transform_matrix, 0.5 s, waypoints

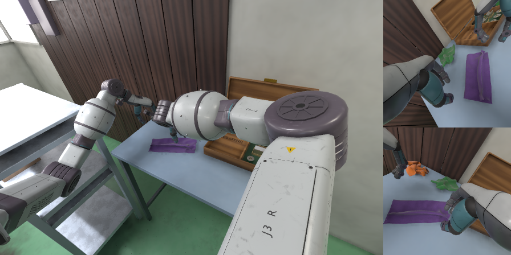R 753 228 988, 0 15 -99, 100 -1 0, 34, tips 21 31 153, 30 85 154, 6 85 154. L 792 468 991, 1 -1 -100, -86 50 -1, 34, tips 21 -31 153, 30 -85 154, 6 -86 154. Base. Camera 239 -205 1554, 65 45 -61, 52 -85 -8
right matrix: 0.009 1.000 -0.003 0.753 0.989 -0.008 0.149 0.228 0.149 -0.004 -0.989 0.988; gripper: 0.034; thumb: 0.021 0.031 0.153; index: 0.030 0.085 0.154; middle: 0.006 0.085 0.154
left matrix: -0.502 -0.865 0.005 0.792 -0.865 0.502 -0.013 0.468 0.008 -0.011 -1.000 0.991; gripper: 0.034; thumb: 0.021 -0.031 0.153; index: 0.030 -0.085 0.154; middle: 0.006 -0.086 0.154
base: 0.000 0.000 0.000

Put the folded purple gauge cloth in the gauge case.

right matrix: -0.004 1.000 -0.011 0.751 0.987 0.006 0.160 0.226 0.160 -0.010 -0.987 0.987; index: 0.030 0.086 0.154
left matrix: -0.534 -0.845 0.004 0.789 -0.845 0.534 -0.011 0.464 0.007 -0.010 -1.000 0.986; gripper: 0.044; thumb: 0.021 -0.026 0.153; index: 0.030 -0.090 0.154; middle: 0.006 -0.090 0.154
